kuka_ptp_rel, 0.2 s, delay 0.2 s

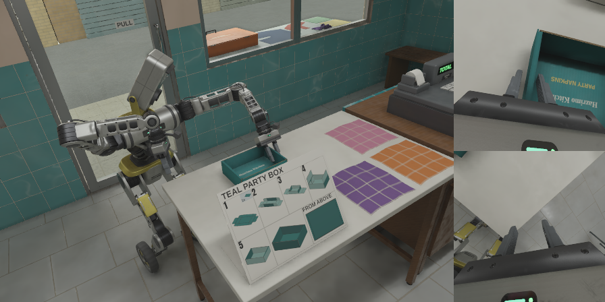R joints 136 32 -109 110 -64 80 18, 401 -97 992, 23 3 -97, 78 -60 17, 51. L joints 111 70 -112 99 83 -53 23, 551 361 877, 58 -9 -81, -17 -99 -1, 30. Torso joints 268. Base. Camera 1429 -540 1732, -69 49 -54, 63 77 -10

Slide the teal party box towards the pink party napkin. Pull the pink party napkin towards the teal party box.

R: PTP_REL {A1 -1.05, A2 0.54, A3 1.47, A4 -0.56, A5 0.83, A6 1.84, A7 -7.51}
L: PTP_REL {A1 2.81, A2 0.88, A3 2.31, A4 0.87, A5 1.90, A6 -4.76, A7 -0.94}
L: GRIP(35.1)
